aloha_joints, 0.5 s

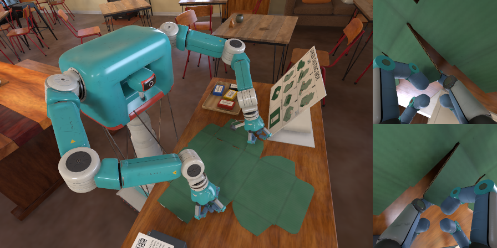R joints 69 42 -74 82 62 -67 59, 587 -200 18, 34 0 -94, 94 0 34, 6, tips 0 0 123, 19 0 91, 0 19 91, -20 0 91. L joints 71 40 -76 81 61 -67 61, 585 181 16, 34 0 -94, -94 1 -34, 6, tips 0 0 124, 20 0 91, 0 -19 91, -19 0 91. Torso joints 407. Base. Camera 768 -484 719, -49 56 -67, 79 60 -8
[1.231, 0.695, -1.329, 1.420, 1.070, -1.170, 1.061, 0.05, 0.000, 0.000, 0.124, 0.020, 0.000, 0.091, 0.000, -0.019, 0.091, -0.019, 0.000, 0.091, 1.205, 0.735, -1.296, 1.428, 1.077, -1.170, 1.024, 0.05, 0.000, 0.000, 0.123, 0.019, 0.000, 0.091, 0.000, 0.019, 0.091, -0.020, 0.000, 0.091, 0.407, 0.000, 0.000, 0.000]

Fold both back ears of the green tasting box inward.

[1.299, 0.662, -1.294, 1.440, 1.105, -1.260, 1.092, 0.05, 0.000, 0.000, 0.123, 0.020, 0.000, 0.091, 0.000, -0.020, 0.091, -0.019, 0.000, 0.091, 1.272, 0.706, -1.265, 1.453, 1.109, -1.260, 1.058, 0.05, 0.000, 0.000, 0.123, 0.019, 0.000, 0.091, 0.000, 0.019, 0.091, -0.020, 0.000, 0.091, 0.407, 0.000, 0.000, 0.000]
